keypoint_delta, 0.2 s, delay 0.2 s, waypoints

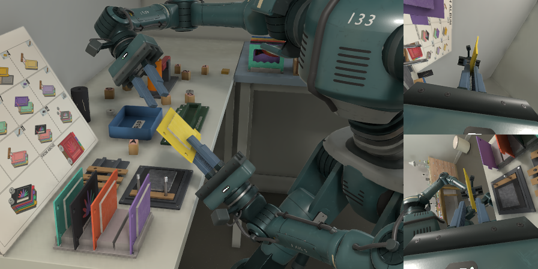R -85 324 889, 51 54 -67, -66 75 11, 24. L -14 394 815, -70 -62 35, 64 -77 -8, 7. Base. Camera 517, 1 42 91, 100 -2 0

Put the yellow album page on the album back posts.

R509501487478535505466521507 L503491514467540503481536501 B500500500
